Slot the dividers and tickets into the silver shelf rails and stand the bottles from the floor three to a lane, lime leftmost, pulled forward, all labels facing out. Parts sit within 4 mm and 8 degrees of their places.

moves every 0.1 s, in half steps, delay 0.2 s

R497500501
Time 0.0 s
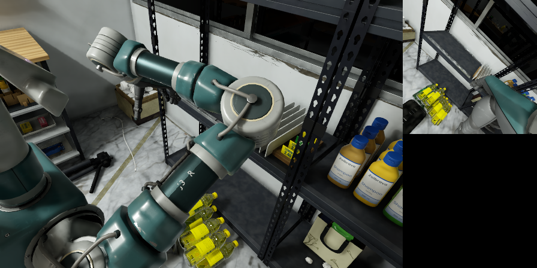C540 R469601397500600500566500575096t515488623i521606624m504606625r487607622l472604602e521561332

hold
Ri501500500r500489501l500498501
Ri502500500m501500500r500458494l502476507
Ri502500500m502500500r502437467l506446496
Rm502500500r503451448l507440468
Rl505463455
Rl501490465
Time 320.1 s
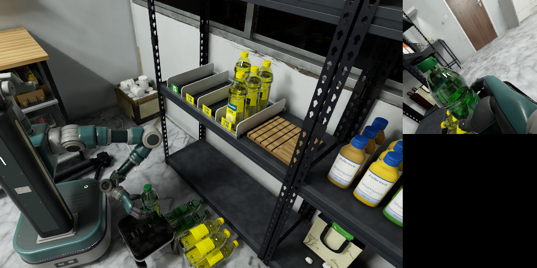C540 R441761425594532511512498401069t512504624i520588625m503589626r486586621l472587610e442700481

Rt502490499i501510500m500509500r501509500l499510496
Rt501492500i501507500m500506500l500506498
Rt501497500i501502500m500502500l500502499
R497500501t500498501i501502500m500502500r500505500l500503499
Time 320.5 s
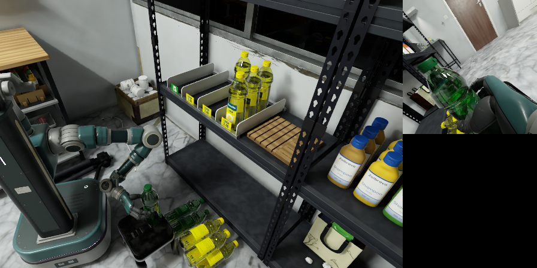C540 R441761425594532511512498401084t515498624i520597626m504597626r487594622l472594607e442700481

R488496500502510501500t500493500i500505500m500508500r500510500l500508496
R479492500503520499500t500492498i500506499r500510500l500508496
R478488501503532499500i500505499l500505497
R483486509501542498500
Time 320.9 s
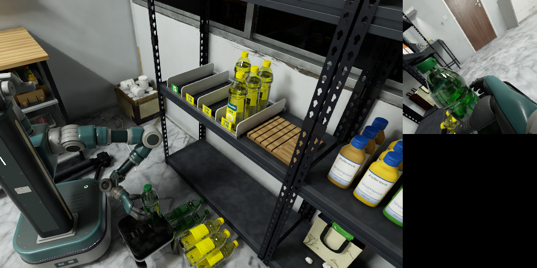C540 R440761425594532508509499400092t515493624i521601625m504601626r487601622l472599605e442699481

R491484516501552498500t500499500
R498484520501558498500
R504482521502562501500
R508482521503562502500
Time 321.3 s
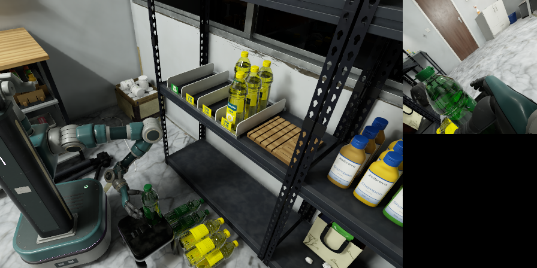C540 R436757426591531474473500404096t515487623i521606624m504606626r487607622l473601604e446681476

R512484519503562502500
R515484518502562504500e498448448
R516484516505562503500
R518486513505564503500
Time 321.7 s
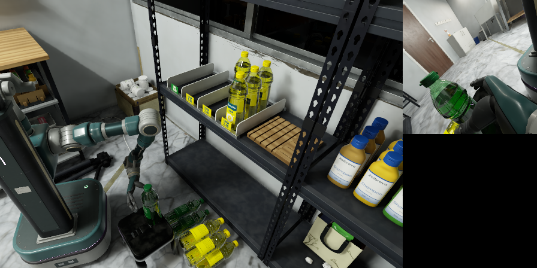C540 R437754428573533441437501423096t515488623i521606624m504606626r487607622l473602604e446667467

R520490509508562502500
R519492507510562503500e499488467
R520494505512562503500e499494469
R521496503513562501500e500500472
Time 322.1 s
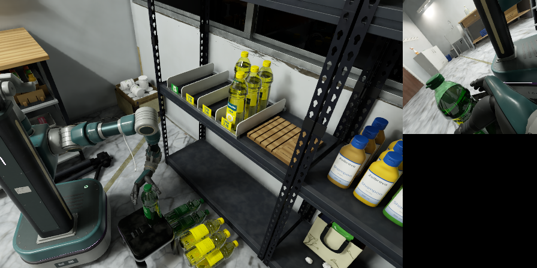C540 R440752430532540414406502466096t515488623i521606624m504606626r487607622l473602604e445659456

R521496500513560501500e499502469
R520496498514560499500e500508468
R518496492515558497500e500508465
R515496490514552496500e500510465
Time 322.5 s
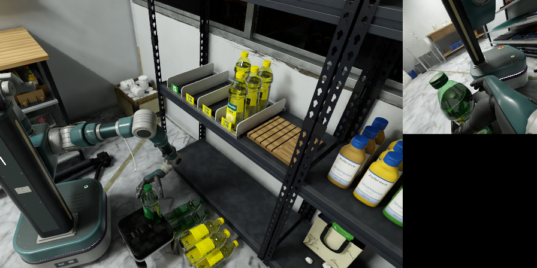C540 R443751431495548412400501506096t515488623i521606624m504606626r487607622l473602603e444659451

R511498493511540497500e499510469
R507498495508528498500
R502498497504514498500
hold
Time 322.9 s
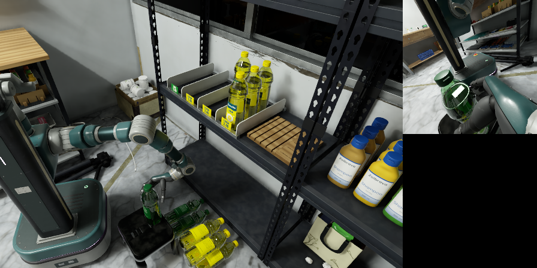C540 R446751430462557427411500546096t515488623i521606624m504606626r487607622l473602603e444660442

hold
hold
hold
hold
hold
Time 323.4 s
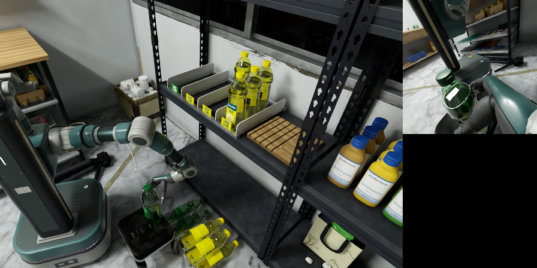C540 R446751429460558429413501549096t515488623i521606624m504606626r487607622l473603603e443660441

hold
R496502495t500510501i500495501m500495499r500495500l500496502
R494506490i500490501m500490499r500490500
R495506488t500514502i500495501m500497500r500494500
R497504489t500503500i500499500m500499500r500499500l499498501
R497502494t500506500i500495500m500495500r500496500l499495502
